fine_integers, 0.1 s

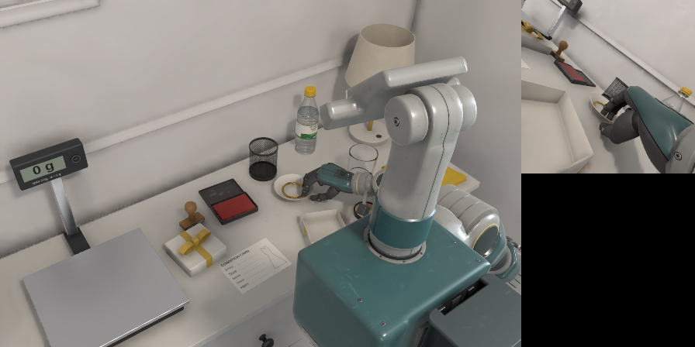R 537 -292 22, 51 27 -82, 72 39 58, 10, tips 15 32 123, 24 58 126, 6 57 125, -10 40 66, -22 39 59. Camera -225 409 965, 62 -44 -65, -56 -83 2
53725,-29249,2167,13921,23438,7336,1027,1512,3212,12341,2397,5764,12588,630,5713,12542,-967,4005,6616,-2162,3856,5944

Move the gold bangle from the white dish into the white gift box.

53747,-29199,1871,13975,23472,7390,1008,1519,3107,12381,2378,5547,12560,626,5351,12524,-972,3962,6581,-2145,3853,5943
